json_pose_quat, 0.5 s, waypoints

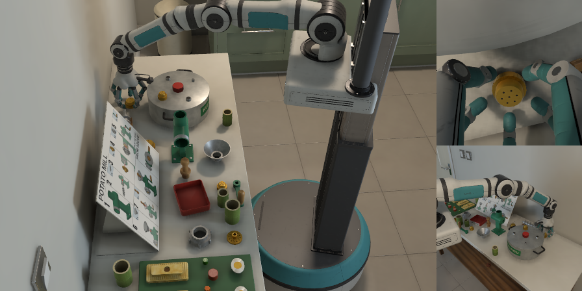R 778 -27 27, 0 0 -100, 85 52 0, 62, tips 0 -39 146, 37 -12 146, 23 31 146, -23 32 146, -37 -12 146. Base. Camera 154 1493 1380, 12 -70 -71, -98 -18 1
{"arm": {"position": [0.778, -0.027, 0.027], "rotation": [0.000, 0.489, 0.872, 0.002], "gripper": 0.062, "thumb": [0.000, -0.039, 0.146], "index": [0.037, -0.012, 0.146], "middle": [0.023, 0.031, 0.146], "ring": [-0.023, 0.032, 0.146], "little": [-0.037, -0.012, 0.146]}, "base": [0.000, 0.000, 0.000]}

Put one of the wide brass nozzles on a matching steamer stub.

{"arm": {"position": [0.778, -0.026, 0.015], "rotation": [0.001, 0.489, 0.872, 0.002], "gripper": 0.059, "thumb": [0.000, -0.038, 0.147], "index": [0.036, -0.011, 0.147], "middle": [0.022, 0.031, 0.147], "ring": [-0.022, 0.031, 0.147], "little": [-0.036, -0.012, 0.147]}}
